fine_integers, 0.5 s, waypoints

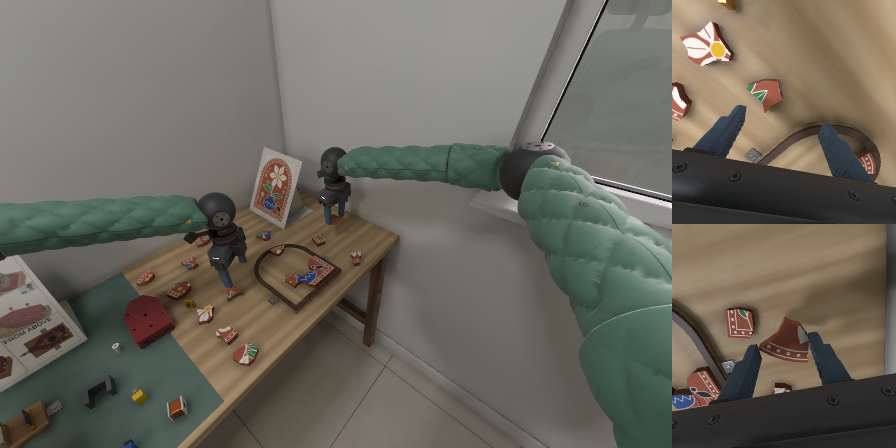R 927 -144 845, 0 0 -100, 61 -79 0, 54. L 734 173 834, 0 0 -100, 95 -32 0, 83. Base. Camera 152 -14 1423, 78 -13 -61, -17 -99 0
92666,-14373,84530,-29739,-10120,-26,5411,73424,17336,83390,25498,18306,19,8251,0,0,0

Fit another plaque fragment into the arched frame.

87174,-14382,84508,-24193,-19991,29,4467,74814,31472,83258,27045,15945,-30,8251,-3,-2,3
